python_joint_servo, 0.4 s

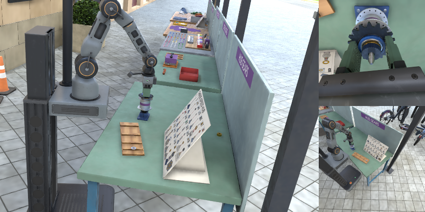R joints -10 13 131 0 36 11, 386 57 999, 0 0 -100, 2 100 0, 47. Torso joints 578. Base. Camera 227 -1645 1617, 13 92 -37, 99 -9 11
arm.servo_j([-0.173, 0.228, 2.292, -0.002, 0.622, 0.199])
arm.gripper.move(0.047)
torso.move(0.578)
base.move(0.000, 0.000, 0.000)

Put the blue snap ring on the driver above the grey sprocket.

arm.servo_j([-0.174, 0.269, 2.291, -0.004, 0.586, 0.202])
arm.gripper.move(0.037)
